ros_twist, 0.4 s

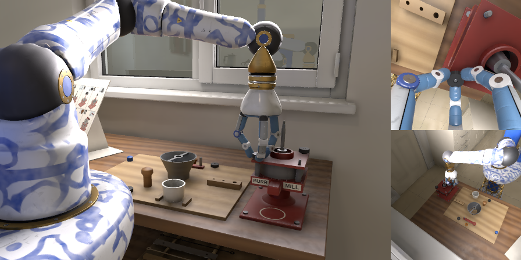R 458 -224 132, 0 0 -100, -11 -99 0, 19, tips 0 -18 145, 15 8 145, -16 8 145. Camera -244 -387 352, 89 41 -23, 42 -91 0

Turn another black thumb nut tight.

twist: {linear: {x: 0.000, y: 0.000, z: 0.000}, angular: {x: 0.01, y: 0.00, z: -2.22}}
gripper: {position: 0.004}
thumb: {thumb_x: 0.000, thumb_y: 0.000, thumb_z: 0.000}
index: {index_x: 0.000, index_y: 0.000, index_z: 0.000}
middle: {middle_x: 0.000, middle_y: 0.000, middle_z: 0.000}
